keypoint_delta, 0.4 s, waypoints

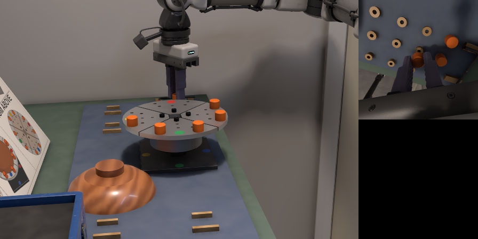R -17 381 1200, -1 100 0, -62 0 78, 18. Camera 446, -1 35 94, 100 3 0

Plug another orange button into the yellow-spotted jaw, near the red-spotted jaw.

R474432438495500507506501493
